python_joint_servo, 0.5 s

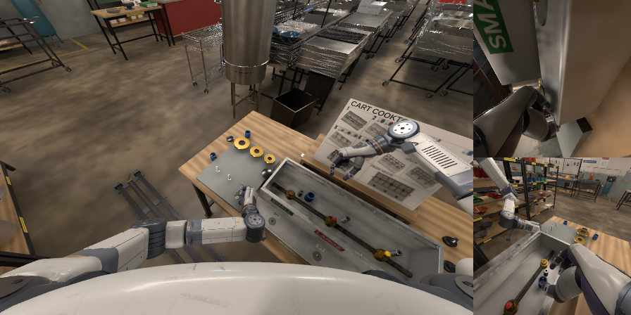R joints 37 66 -42 77 118 -88 -52, 441 -389 1012, -44 23 -87, 46 89 0, 17, tips 15 24 124, 15 70 125, 6 43 74, -10 40 66, -21 39 59. L joints 27 9 -88 90 -35 -88 30, 443 -11 840, 53 62 -57, -76 65 -1, 4, tips 15 -33 124, 16 -59 125, 7 -45 63, -10 -42 57, -22 -42 51. Torso joints 819. Base. Head 0 52. Camera 125 0 1524, 62 0 -79, 0 -100 0
right.servo_j([0.654, 1.158, -0.725, 1.346, 2.065, -1.538, -0.914])
right.gripper.move(0.017)
right.move_thumb(0.015, 0.024, 0.124)
right.move_index(0.015, 0.070, 0.125)
right.move_middle(0.006, 0.043, 0.074)
right.move_ring(-0.010, 0.040, 0.066)
right.move_little(-0.021, 0.039, 0.059)
left.servo_j([0.475, 0.149, -1.538, 1.572, -0.616, -1.537, 0.518])
left.gripper.move(0.004)
left.move_thumb(0.015, -0.033, 0.124)
left.move_index(0.016, -0.059, 0.125)
left.move_middle(0.007, -0.045, 0.063)
left.move_ring(-0.010, -0.042, 0.057)
left.move_little(-0.022, -0.042, 0.051)
torso.move(0.819)
base.move(0.000, 0.000, 0.000)
head.move(-0.001, 0.907)

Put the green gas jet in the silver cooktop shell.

right.servo_j([0.656, 1.155, -0.726, 1.342, 2.063, -1.540, -0.914])
right.move_index(0.015, 0.068, 0.125)
right.move_middle(0.006, 0.044, 0.074)
right.move_ring(-0.010, 0.041, 0.066)
left.servo_j([0.470, 0.145, -1.536, 1.554, -0.620, -1.524, 0.525])
left.gripper.move(0.000)
left.move_thumb(0.016, -0.040, 0.122)
left.move_index(0.016, -0.053, 0.123)
left.move_ring(-0.010, -0.043, 0.057)
